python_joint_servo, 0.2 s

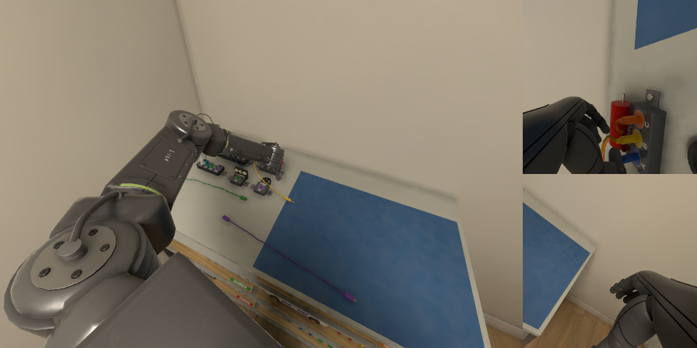R joints 118 113 -93 133 85 -79 20, 344 -419 310, 0 0 -100, 100 1 0, 81, tips 13 -10 103, 18 89 104, 3 90 105, -11 90 102, -24 88 86. L joints 82 44 -119 72 27 -47 51, 647 397 56, 12 63 -77, -98 18 -1, 11, tips 14 -23 91, 14 -58 92, 5 -37 61, -9 -34 54, -18 -33 48. Torso joints 799. Base. Head 37 46. Camera 117 48 621, 56 42 -72, 60 -80 0
right.servo_j([2.053, 1.973, -1.620, 2.319, 1.483, -1.374, 0.347])
right.gripper.move(0.081)
right.move_thumb(0.013, -0.010, 0.103)
right.move_index(0.018, 0.089, 0.104)
right.move_middle(0.003, 0.090, 0.105)
right.move_ring(-0.011, 0.090, 0.102)
right.move_little(-0.024, 0.088, 0.086)
left.servo_j([1.438, 0.760, -2.084, 1.264, 0.471, -0.815, 0.894])
left.gripper.move(0.011)
left.move_thumb(0.014, -0.023, 0.091)
left.move_index(0.014, -0.058, 0.092)
left.move_middle(0.005, -0.037, 0.061)
left.move_ring(-0.009, -0.034, 0.054)
left.move_little(-0.018, -0.033, 0.048)
torso.move(0.799)
base.move(0.000, 0.000, 0.000)
head.move(0.638, 0.799)

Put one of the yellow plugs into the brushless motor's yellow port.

right.servo_j([2.053, 1.978, -1.619, 2.323, 1.484, -1.374, 0.345])
left.servo_j([1.468, 0.764, -2.105, 1.293, 0.483, -0.830, 0.899])
left.gripper.move(0.012)
left.move_thumb(0.014, -0.022, 0.090)
left.move_index(0.014, -0.057, 0.092)
left.move_ring(-0.009, -0.034, 0.055)
left.move_little(-0.018, -0.033, 0.049)
